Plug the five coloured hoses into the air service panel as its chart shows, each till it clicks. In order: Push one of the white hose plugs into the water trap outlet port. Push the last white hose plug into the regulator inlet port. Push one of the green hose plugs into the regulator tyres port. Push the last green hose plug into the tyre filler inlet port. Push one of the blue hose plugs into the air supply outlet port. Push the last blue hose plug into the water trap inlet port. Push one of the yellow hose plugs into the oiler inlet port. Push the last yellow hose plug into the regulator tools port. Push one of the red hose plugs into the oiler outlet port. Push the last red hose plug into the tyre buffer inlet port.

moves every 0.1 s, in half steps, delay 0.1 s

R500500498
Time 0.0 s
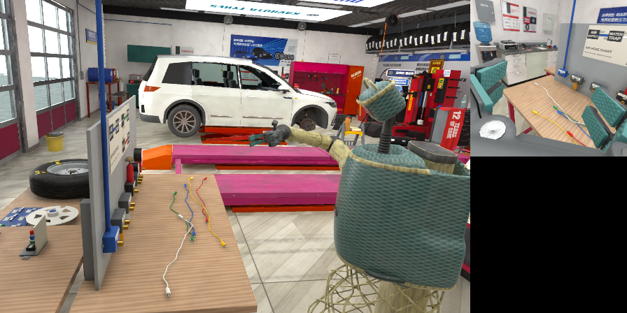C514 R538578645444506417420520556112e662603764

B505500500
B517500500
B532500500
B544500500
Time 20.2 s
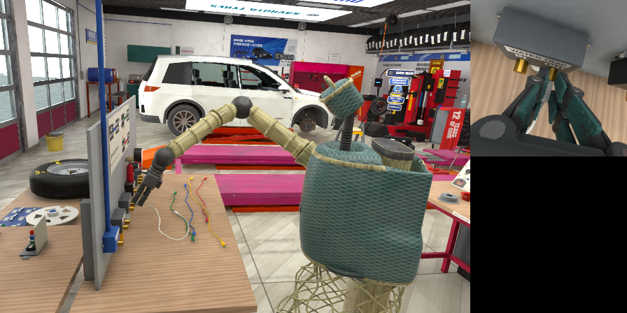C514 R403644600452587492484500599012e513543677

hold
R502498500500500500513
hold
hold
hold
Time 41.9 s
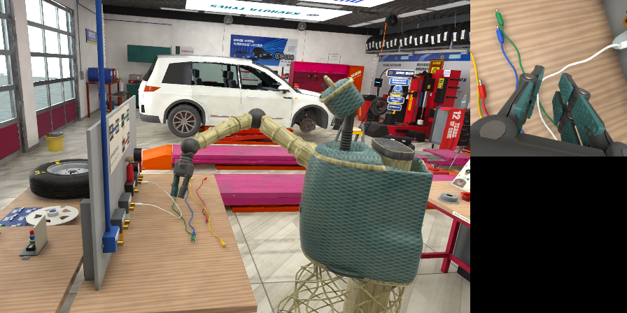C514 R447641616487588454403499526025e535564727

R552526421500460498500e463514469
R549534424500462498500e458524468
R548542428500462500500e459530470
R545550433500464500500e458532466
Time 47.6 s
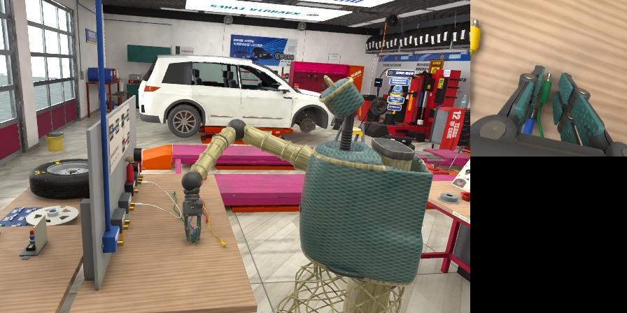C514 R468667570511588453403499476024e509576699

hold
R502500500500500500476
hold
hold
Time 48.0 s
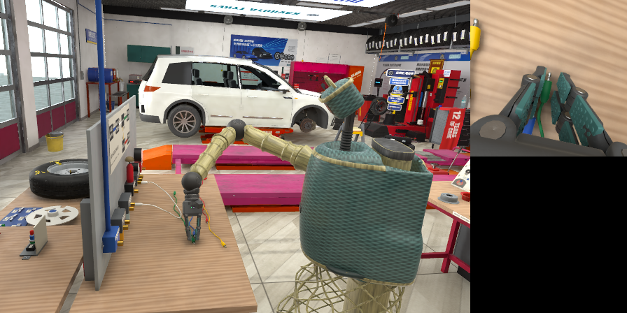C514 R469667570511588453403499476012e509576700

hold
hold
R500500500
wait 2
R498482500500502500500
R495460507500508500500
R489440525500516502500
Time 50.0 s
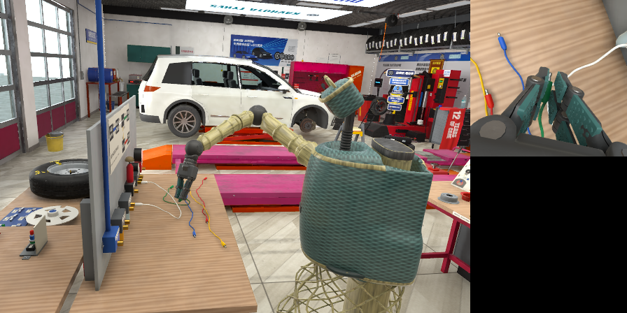C514 R445641622479588457411500545012e541559729

R460496597500534500500
R458494599502534500500
R458494597502534500500e527486512
R458494597502534502500
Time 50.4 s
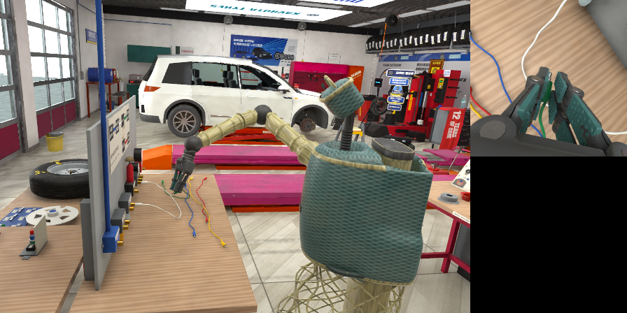C514 R436640643469588464425501566012e547558734

R460494597502532502500
R458494599500534500500
R458496599500534500500
R460496597502532502500
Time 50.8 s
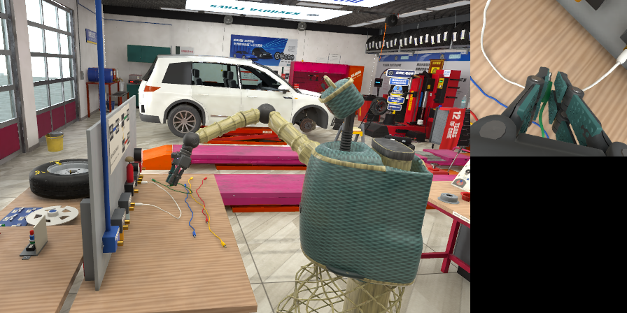C514 R427639665461588472443502582012e551557737

R459496595502534502500
R457494593502534500500
R452496590502534500500
R442504570502534502500
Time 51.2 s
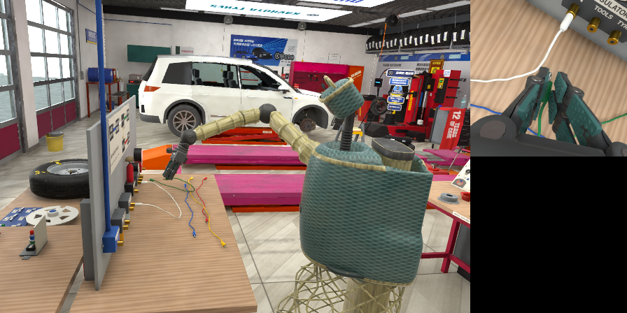C514 R418639685456588482465501594012e551557737

R434512545502532502500
R440512517502522502500
R457510501500514502500
R480504494500508502500
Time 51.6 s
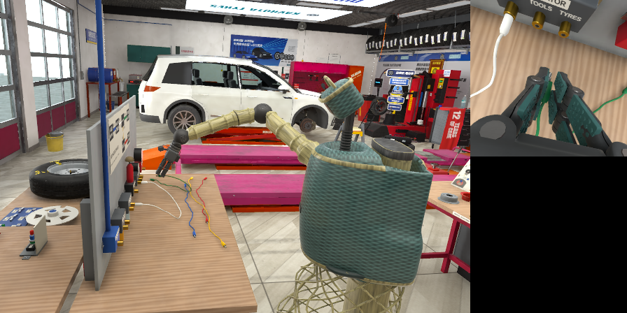C514 R405641694453588492484501599012e543557730

R495502495
hold
hold
hold
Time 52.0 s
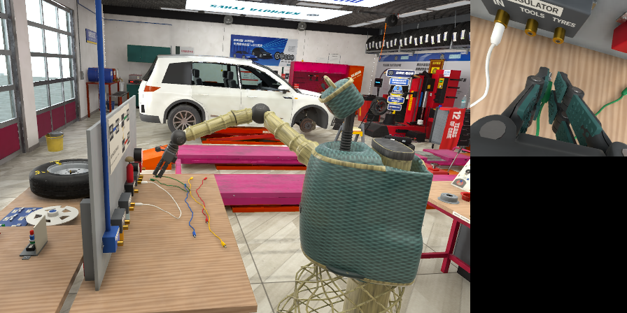C514 R404642694453588493487501599012e542556729

hold
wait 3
R485500495
R468500495
R451500492500502500500
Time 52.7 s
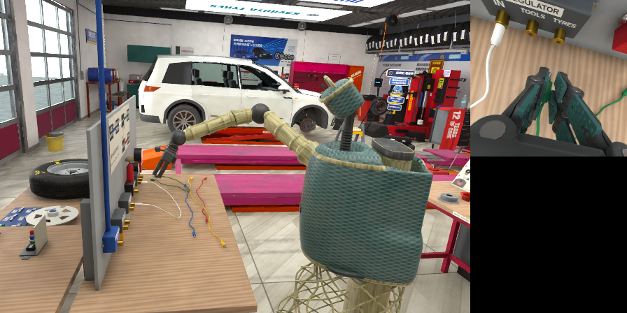C514 R401642693453588493487501599012e539558727

R447498491
R455500491
R468500493
R479498496
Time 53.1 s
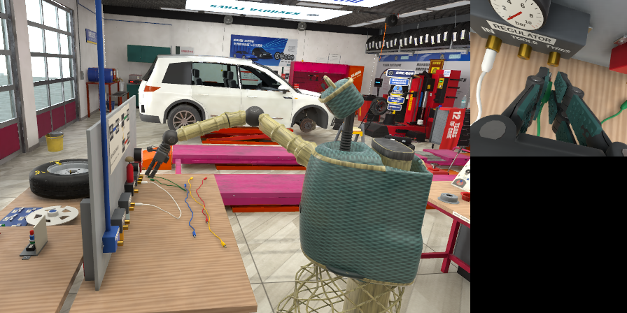C514 R391642692453588493487501599012e531561722

R487496499
R493498497
hold
hold
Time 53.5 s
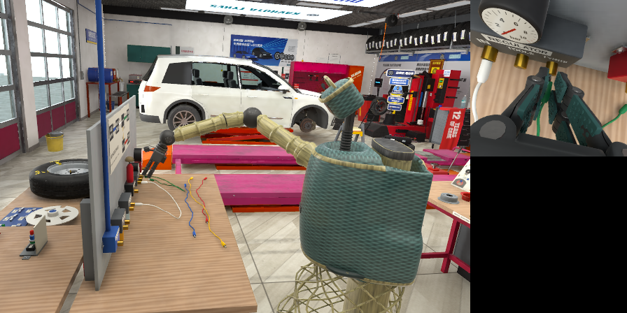C514 R389642692453588493488501599012e530562721

R493498495
R487498495501500504500e492496490
R482498494499500506500
R482498494499500506500
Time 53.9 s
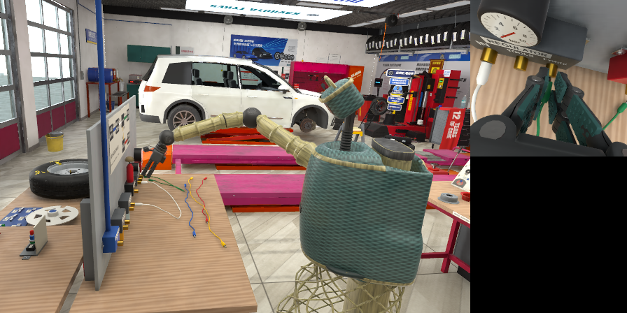C514 R388642691453588494488501599012e529561719

R478498495499500506500
R476498493500500508500
R480498492
hold
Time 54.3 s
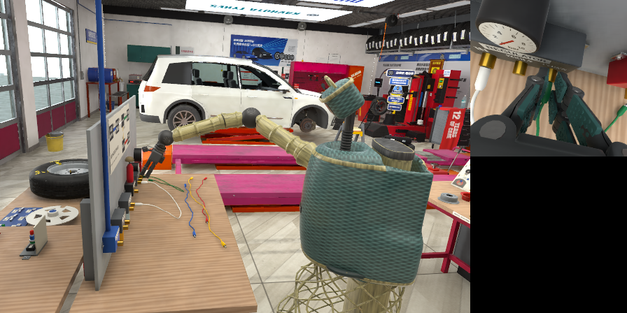C514 R387642691452587493488501599012e528562719

hold
R489498494499500504500
R493498495498500502500
R499498496498500500500
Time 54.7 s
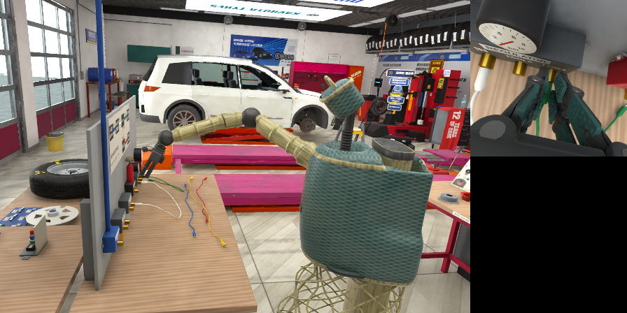C514 R387642691452587493488501599012e528562719

R504498499500500498500
hold
hold
R502498498500500500500 B500500500
hold
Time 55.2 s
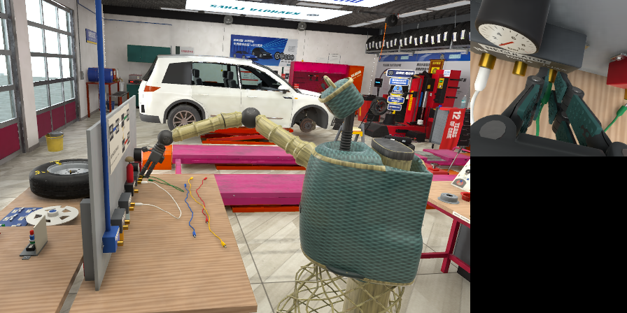C514 R387642691452588494487500599012e528562719

hold
hold
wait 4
R502498500500500500513
hold
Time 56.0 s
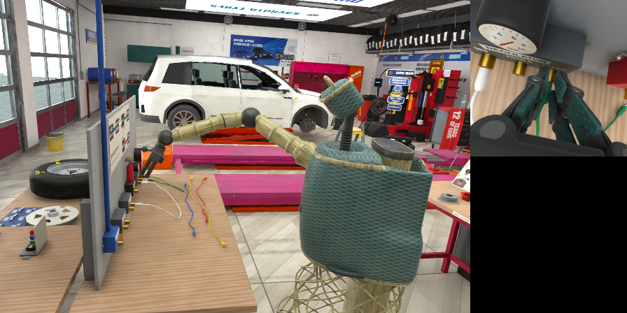C514 R387642691452588494487500599012e528562719

hold
hold
hold
R508490500500502500500
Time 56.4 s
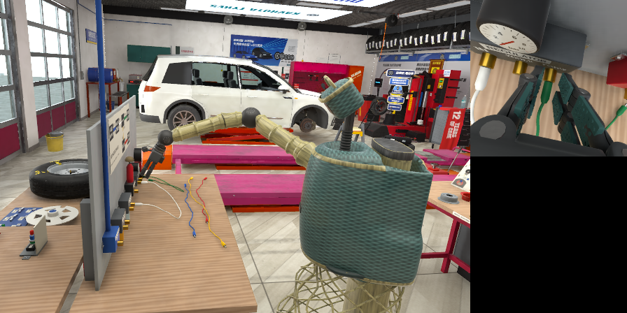C514 R387642691452588494487500599025e528562719

R521478502498504500500
R543468509498508500500
R567468516500514500500
R572474537502522500500
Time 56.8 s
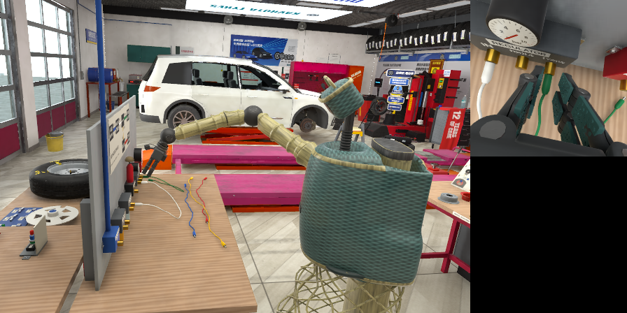C514 R393638693452588495492501600025e536555723

R557484563500528500500
R529498586500530500500
R503510598500528500500
R485520600502524500500
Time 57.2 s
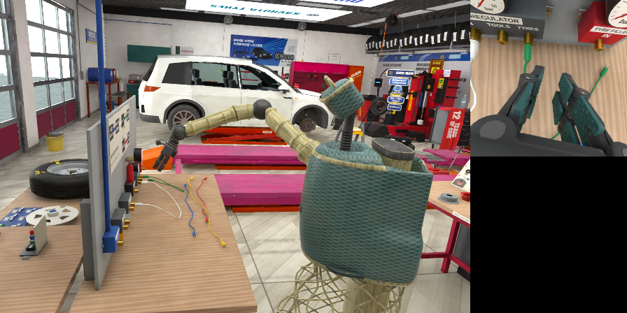C514 R403635707451587505512501599025e544551728

R482530596502524500500
R482540588502524500500
R485552581502524500500
R485562573502524502500e471528490
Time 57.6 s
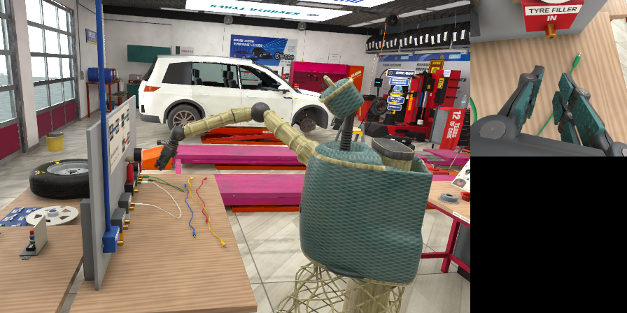C514 R399643728454588514529501596025e540557728

R489566562502522502500e471528488
R491554543502516502500e473526490
R494538528502510502500e482520494
R497520515500506502500e489510496
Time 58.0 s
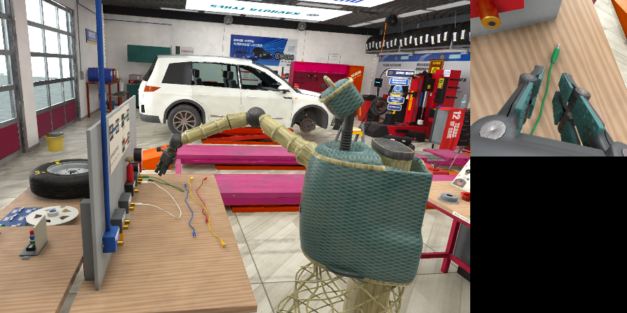C514 R396656740456587521543500590025e534563726

Re496504499
R500498500
hold
hold
hold
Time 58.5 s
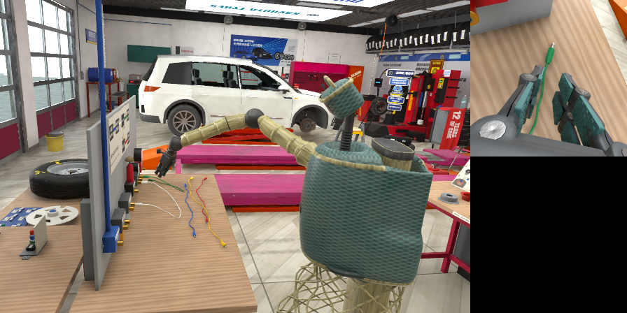C514 R396657741456587522544500590025e534564726

R486502503
R470508511500502500500
R449516517500504500500
R433520521500504502500
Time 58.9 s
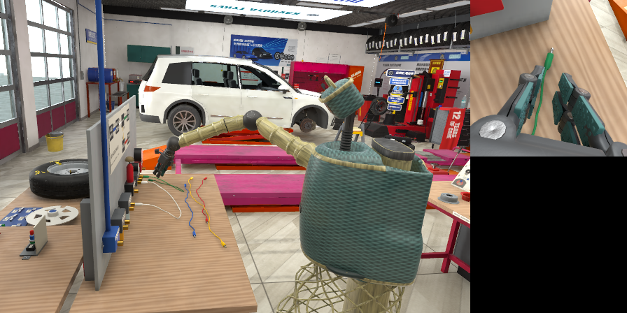C514 R390659744456587522546501589025e529569723

R439528522500504502500
R454536516
R475532509500502502500
R490522502
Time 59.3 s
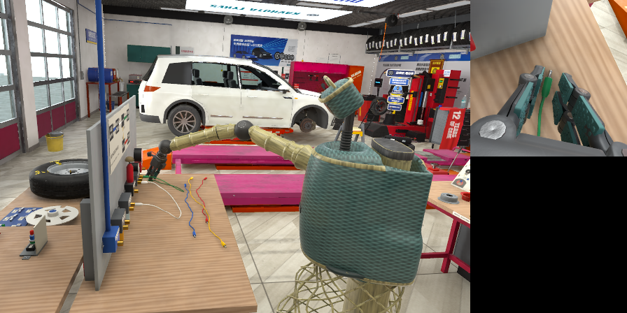C514 R380667748456587522548501588025e519582717

R500510500
hold
hold
hold
R500500500500500500475
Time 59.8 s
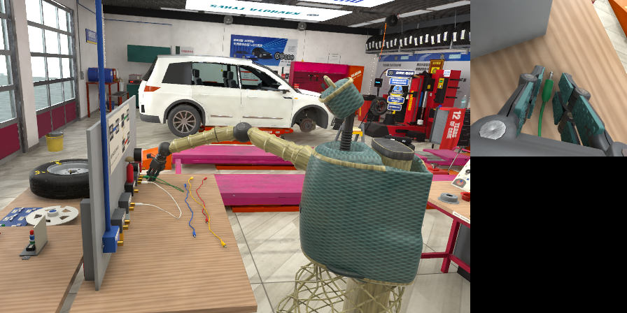C514 R380668748456587523548501588025e519583717

hold
R500500498
hold
hold
hold
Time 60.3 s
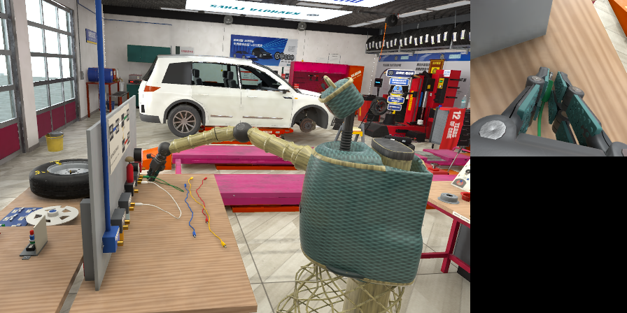C514 R380668748456587523548501588012e519583717

hold
R515488501500496500500
R531472503500492500500
R550450505500484500500
R561436499500478500500
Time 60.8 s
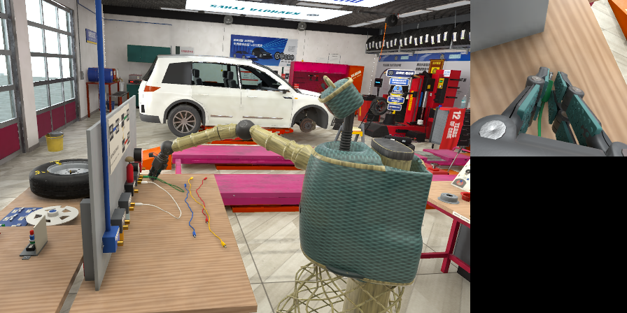C514 R386663749454587520542501591012e526577723

R566426492498472498500
R564422486498470498500
R563422478500466498500
R561426468500464498500
